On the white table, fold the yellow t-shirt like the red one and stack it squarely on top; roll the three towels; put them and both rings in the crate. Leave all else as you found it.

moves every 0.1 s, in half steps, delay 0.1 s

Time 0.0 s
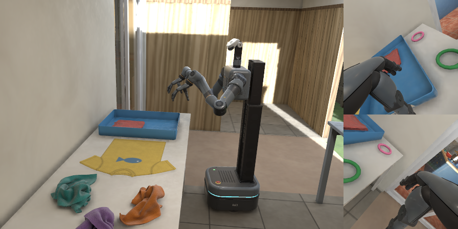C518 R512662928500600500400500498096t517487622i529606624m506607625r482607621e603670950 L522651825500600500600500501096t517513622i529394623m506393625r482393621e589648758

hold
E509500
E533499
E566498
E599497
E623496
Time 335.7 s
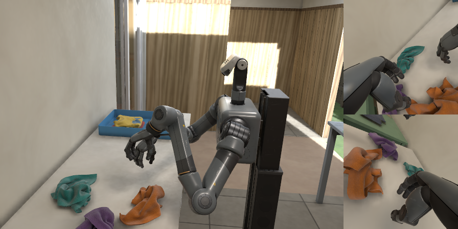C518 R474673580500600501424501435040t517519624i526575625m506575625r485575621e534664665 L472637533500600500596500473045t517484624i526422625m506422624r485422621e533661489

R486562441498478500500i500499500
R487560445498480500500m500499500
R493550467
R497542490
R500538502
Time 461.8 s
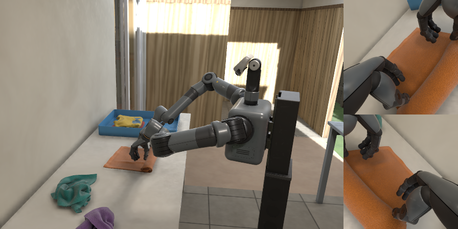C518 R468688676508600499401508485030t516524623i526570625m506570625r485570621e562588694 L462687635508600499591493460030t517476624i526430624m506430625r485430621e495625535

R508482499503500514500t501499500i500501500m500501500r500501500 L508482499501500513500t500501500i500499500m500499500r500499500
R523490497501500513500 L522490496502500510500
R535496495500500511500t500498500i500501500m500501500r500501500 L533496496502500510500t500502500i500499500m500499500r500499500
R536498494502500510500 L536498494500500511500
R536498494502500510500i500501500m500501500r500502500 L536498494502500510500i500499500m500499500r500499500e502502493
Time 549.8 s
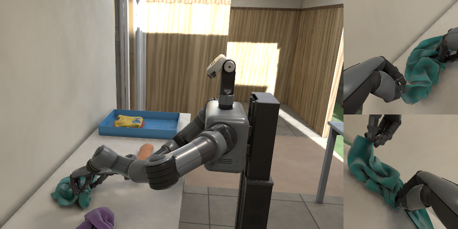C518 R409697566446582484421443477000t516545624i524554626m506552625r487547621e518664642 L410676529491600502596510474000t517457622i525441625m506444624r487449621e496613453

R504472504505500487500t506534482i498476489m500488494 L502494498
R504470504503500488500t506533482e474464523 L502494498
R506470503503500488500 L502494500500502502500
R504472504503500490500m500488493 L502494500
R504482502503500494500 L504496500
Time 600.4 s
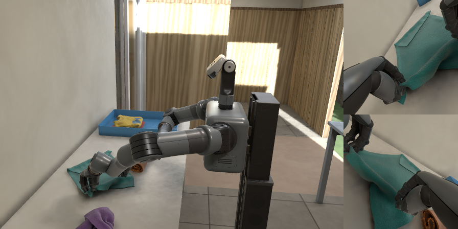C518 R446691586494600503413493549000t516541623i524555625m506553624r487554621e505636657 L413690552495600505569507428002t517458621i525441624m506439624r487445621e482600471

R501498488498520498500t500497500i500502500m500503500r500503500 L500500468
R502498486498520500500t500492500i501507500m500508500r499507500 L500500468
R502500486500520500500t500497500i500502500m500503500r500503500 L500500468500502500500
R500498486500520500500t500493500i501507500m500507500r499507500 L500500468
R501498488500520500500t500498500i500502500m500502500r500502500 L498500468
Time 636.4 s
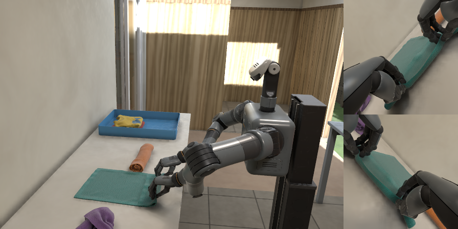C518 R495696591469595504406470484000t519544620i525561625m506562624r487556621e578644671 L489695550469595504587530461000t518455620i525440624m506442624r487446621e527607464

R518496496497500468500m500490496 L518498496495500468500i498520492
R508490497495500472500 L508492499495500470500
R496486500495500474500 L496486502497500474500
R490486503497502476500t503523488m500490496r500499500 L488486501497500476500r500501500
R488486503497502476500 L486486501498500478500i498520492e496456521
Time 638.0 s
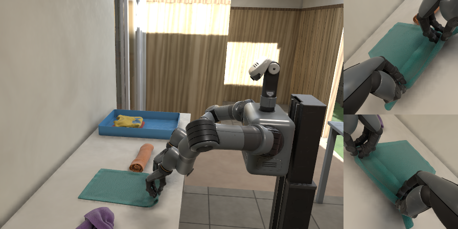C518 R495692591513599498402513485001t519543621i525560625m506561625r487554621e566632670 L490690550514599498591487460000t518456621i525441625m506443624r487448621e526588469

R478500504497500472500 L476500503497502474500
R478500504495500474500m500489496 L476500503495500474500e488486539
R480500502495502474500 L478500504495500474500e487502532
R482502504495502474500 L482504502495500474500
R484504502495502474500t503526487 L484506502495500474500
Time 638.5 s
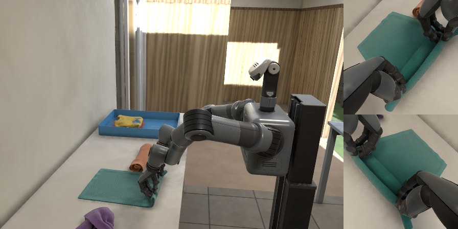C518 R491692592536593495408535485001t518543621i525560625m506560625r487554621e558630665 L485690551536593495585465460000t518456621i525441625m506444624r487449621e524583479

R484508502497500476500e471494477 L486510503495502474500t503474486
R486510503497500476500 L486510501497502476500
R486510501495502476500m500489495r500499500 L484510502497500476500
R486510501495502476500 L486510501495500476500
R484508504499500488500t502524488i498481492m500490495r500500499 L486510503t503477488i498519492m500508496r500499500
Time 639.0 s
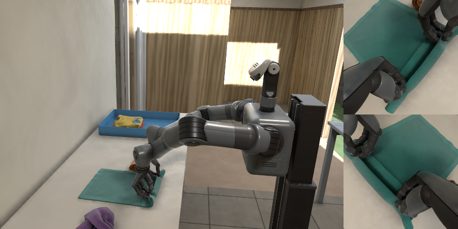C518 R487694592557582491418555485001t518543621i525559625m506560625r487554621e551630659 L481692552557582492574445461000t518456621i525442625m506444624r487449621e520591485

R482504504503500510500t501512495i499488496m500494497r500503500 L482506504501500508500t501489496i499511496m500504498r500496500
R486502503504500522500t499495501i500499499m500500499r499508500 L484502502504500522500t499506501i500500499m500496500r499492500
R492500501502500522500t498489502i500503500m500502500r499509500 L492498499505500524500t499512503i500496500m500494501r499492500e505474493
R494500501502500518500t498487502i500504500m500503500r499508500 L494498501502500518500t499514502m500494500r499493500e506472499
R494500501501500514500t499487501i501506500m500505500r500505500 L492500501501500514500t499513502i501494500m500494500r499493500
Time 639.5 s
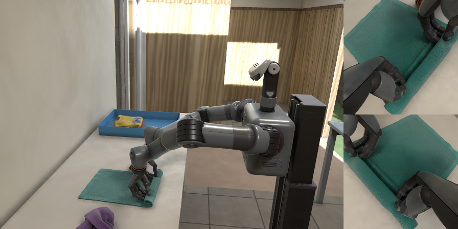C518 R484695593554584492416552485003t518540622i525559624m506560624r486558621e550631658 L477694552554584492576448460001t518459622i525441625m506442624r487443621e519592486

R492502501501500512500t500493500r500504500 L492502503501500512500t500506500
R492502501503500512500t500496500i500504500m500504500r500504500 L492502501501500512500t500504500i500495500m500496500r500494500
R494500501503500514500t500498500i500503500m500504500r500504500 L494500501504500516500t500503500m500496500
R496500500504500522500 L494500499504500522500r500497500
R496500502505500526500t500498500i500503500m500503500r500502500 L496500500505500526500t500503500i500498500m500497500r500497500
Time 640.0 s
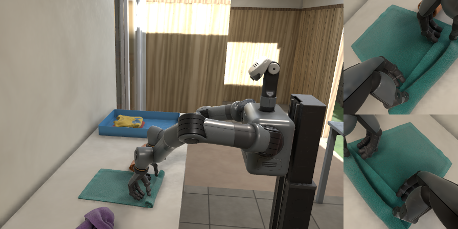C518 R481695593541591494409540486024t517526623i525567624m506567624r486567621e552631660 L474694553541591494582460459024t517473624i525433625m506433624r486433621e520588486

R496502502503500526500 L498500500503500526500i500498500r500498500e505504475
R496500500503500526500t500497500i500503500m500502500r500503500 L498500502505500524500t500503500i500497500m500498500r500497500
R496502500505500524500r500502500 L496504498505500524500
R496496498504500520500 L496498500504500522500t500501500r500499500
R500488500501500514500 L498486502504500516500
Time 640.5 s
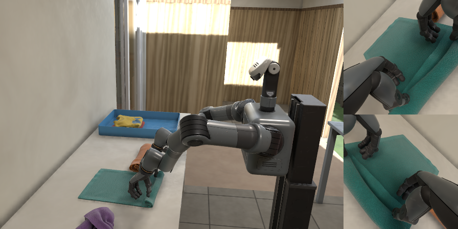C518 R479696593518598497402518487031t517523623i526571624m506570624r485571621e558633664 L473695553519598497589481458031t517477624i526430625m506430624r485429621e521589480

R502478500501500512500 L500478500501500512500
R502476502501500510500e505488510 L502476500501502510500
R500478500501500510500 L500476500501500510500
R500478500503500510500 L500476500503500510500
R500476500503500510500 L500478500503500510500
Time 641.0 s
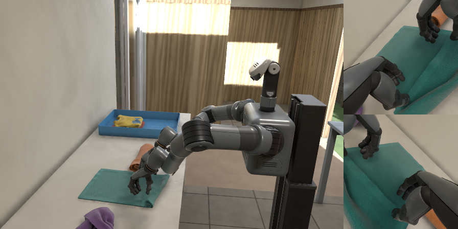C518 R478691593507600499401507487032t516523623i526571624m506571624r485571621e560632666 L472690553507600499591493458031t517477624i526429625m506429624r485429621e523590474

R502476500501500510500 L502478500501500510500
R510482499501500510500m500501500r500501500 L510482499501500510500t500501500m500499500
R524490497501500512500 L524490497501500512500
R534496494503500514500t500499500i500501500m500501500r500501500 L534496494501500512500i500499500m500499500r500499500
R537498492503500514500m500501500r500501500 L538498494501500514500t500501500m500499500
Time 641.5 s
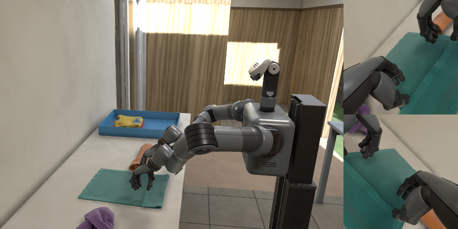C518 R480686593497600500401497488032t516523623i526571624m506571624r485571621e563632668 L474685553497600500591503458032t517478624i526429625m506429624r485429621e526591469

R538498494501500514500t500498500i500502500m500501500r500501500 L538498494501500514500t500502500i500498500m500498500r500498500e511512475
R538500494501500514500m500501500r500501500 L538498494503500514500m500499500e512510477
R530500495501500510500 L530498495503500510500t500501500
R514498499
L502502500
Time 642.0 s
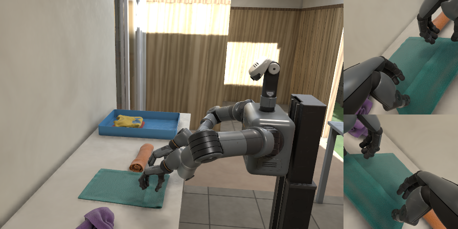C518 R489685592485599502402485488035t516521623i526573624m506573625r485573621e570634671 L483684551485599503590515458036t517479624i526427625m506427624r485427621e529595462

hold
hold
hold
R514510497503498506500 L518510496501500506500
R528522495503496510500m500501500r500501500 L534522494501498510500t500501500m500499500
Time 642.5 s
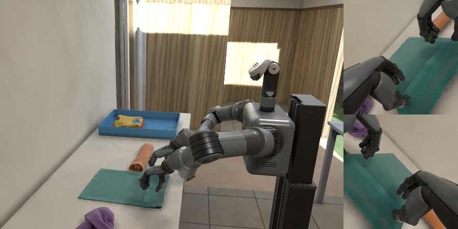C518 R490685592485599502402485488036t516521623i526573624m506573625r485573621e570634671 L483684551485599503590515458036t517479624i526427625m506427624r485427621e529595462

R536530494501496512500 L542526494501496512500
R536528496501496512500t500499500 L542526496501494512500i500499500r500499500
R534528494501496512500e527514505 L542528496501496512500
R532528495501494510500 L536526494501496510500t500499500i500500499m500501500r500501500
R518522498500496504500 L522522496i500501500r500501500
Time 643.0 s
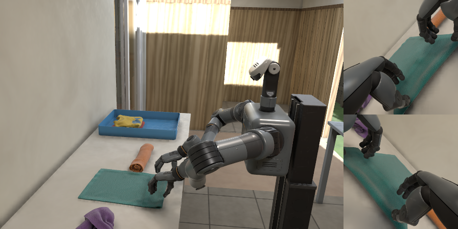C518 R498691590474597503405475484037t516520623i526573624m506574625r485574621e577639672 L493690550474597503589525462037t517480624i526426625m506426625r485426621e529604461

R506518499500500496500t500501500i500499500m500499500r500499500 L508518499500500496500i500500501m500499500e495502507
R500516500499500492500t501504500 L500516500499500492500t500496500i500502500m500501500
R498516500499500492500t500502500m500498500r500498500 L496514500499500492500t500499500r500501500
R498516500499500492500t501503500i500499500 L498516500499500492500t500496500i500503500
R498514500499500492500t501508498i500495499m500497499r500497500 L500514500499500492500t500498500i500502500m500502500r500503500
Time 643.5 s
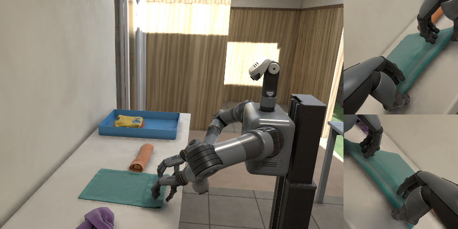C518 R500697590476597502404477482033t517523623i526572624m506573625r485573621e578640672 L496695549476597503590523463033t517477624i526428625m506427624r485427621e528607462

R498508500500500498500t500502500i500497500m500497500 L500510500500500498500t500497500i500501500m500501500r500503500
Rt501506499i500497500m500498500r500495500 L496504500500500502500t501491498i500505499m500504499r501506500
R496502502501500506500t501515497i499493499m500495499r500495500 L496504500501500506500t502480495i499510498m500506499
R494504503501500508500t502519494i499490497m500494498 L494502501501500508500t502479493i499512497m500507498r500504500
R496502500501500508500t502524491i499485496m500491497r500497500 L496500500501500508500t503476490i499515495m500508497r500503500
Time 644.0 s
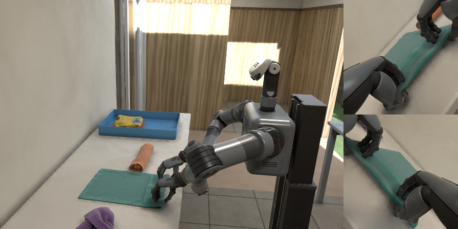C518 R500698590477597502404478482020t518531622i525567624m506568624r486567621e578641672 L495698549477597503590522463018t517467622i525434624m506432624r486433621e528608462

R498500500501500508500t502520491i499486496m500491498r500496500 L498500500501500508500t502481491i499513495m500509497r500504500
R498500500501500510500t502516493 L498500500501500510500t502484493i499513496r500504500
R498502500501500510500t502517492i499487495m500493498r500496500 L498500500501500510500t502484493r500503500
R496502500501500512500t502518492i499485495m500492498r500496500 L496502500501500512500t502484492i499515495m500505499r500503500
R496502502501500514500 L496502500502500516500t502482492i499516495m500506499r500503500
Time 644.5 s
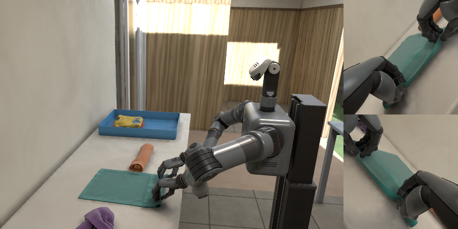C518 R498699590469595503406470482001t518544619i525561623m506562623r486562621e580643671 L494697550469595504588530463000t518455618i525439623m506440622r486439621e528611462

R498502502504500518500t502518491i499484494m500491497r500497500 L498502500502500518500i499517494m500507498r500503500e497518508
R500504500502500520500t502519491i499483494m500490497 L500502500502500518500t503481491m500507498r500503500
R500504500501500514500r500498500 L500502500501500512500t503480490i499518493m500508498r500503500
Rt502520490m500490496
Ri498482493m500489496r500498500 Lr500502500
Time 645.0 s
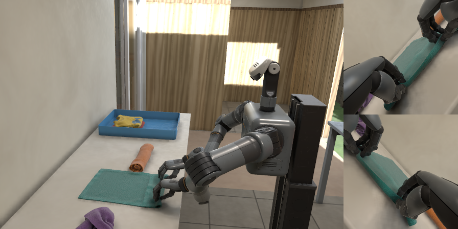C518 R498699590455589505412457482000t518544619i525561624m506561625r486558621e583647670 L493698550456590505583543463000t518454619i525439624m506441623r487443621e528615464

Rt503521490 Li498519493m500508497
Ri498481493 Lt503479489
Rm500489495r500499500 Li498520492m500509496r500501500
Rt503522489 Lt503478489
R500498502500500498500i498480492m500488495r500499500 L500498500r500501500
R508488499499500490500e491484507 L508490497497500492500r500501500
R514480499498500482500r500499500e487476511 L514480497496500482500t503477488m500509496
R514484499497500474500e483472510 L514482497497500474500
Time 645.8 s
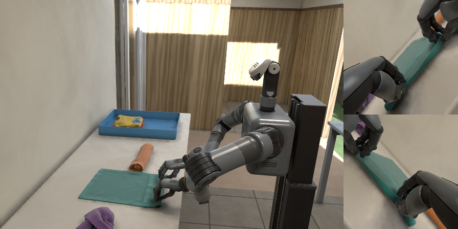C518 R498698590458591504411459482000t518544620i525561625m506561625r487555621e582646671 L494697550458591505584541463000t518454620i525440625m506442624r487446621e528614463

R510490497497500470500t503523488 L510490499497500470500i498521491
R508494497497500468500 L508496497497500468500
R506496499497500470500 L506496497497500470500e502462498
R504496500498500480500t503524488i498480492m500488495 L504496500498500480500
R502498500r500499500
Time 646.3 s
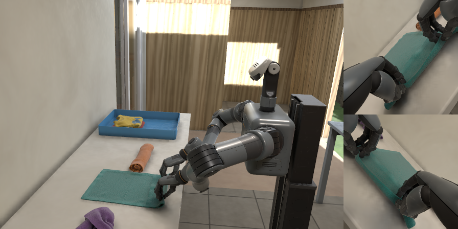C518 R502696590483599502403483482000t518544620i525561625m506560625r487554621e577639673 L497695549483599502591516462000t518455620i525440625m506442624r487446621e529605461

Lr500501500
Rt503525487m500488494
Ri498479491m500487494
L498498500
R494494501499502490500 L494494501499500490500
R490488501498502480500 L488488501498500482500
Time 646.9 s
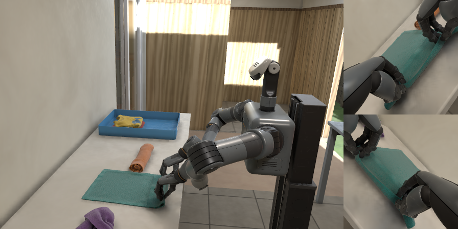C518 R502696590487599501402488483000t518544621i525561625m506560625r487553621e576638673 L498694549487599501592512462000t518455620i525440625m506442624r487447621e529603461

R488486501498500478500 L484486502498500478500
R488486503498500478500 L486486501497500476500
R488484503497502476500 L486486501497502476500m500509496
R486486501497502476500 L486486501497502476500
R482492502495502476500 L480492502497502476500e493460527
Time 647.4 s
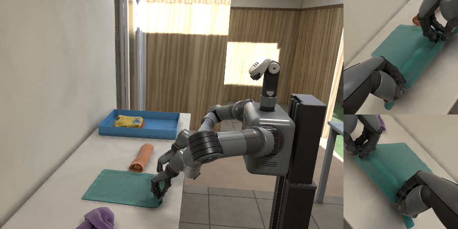C518 R499692590508600499402508484000t518543621i525560625m506560625r487553621e570633672 L495691549508600499592492461000t518455620i525440625m506442624r487447621e528595463

R478496502495502474500 L476498503495502474500
R476498503495502474500 L474500505495500474500
R476500505497502474500 L474500505497500474500
R478500504497502474500r500499500 L474500503497502474500
R478500502495500474500e468486481 L474500503495502474500
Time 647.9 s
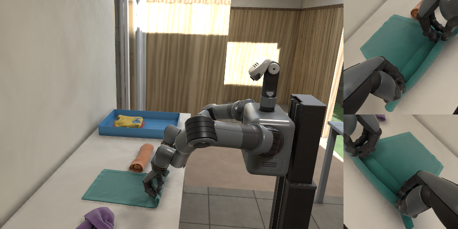C518 R494691591532595496406531485000t518543621i525560624m506559625r487553621e562630668 L489690550532595496587469460000t518455620i525441625m506442624r487447621e526586472

R480504502495500474500 L478504502495500474500
R482508504497502476500 L482508504495500474500
R484510502497502476500 L484510502497502474500
R484510502495502476500 L484510502497502476500
R484508502495500476500t503527486 L482512502495502476500
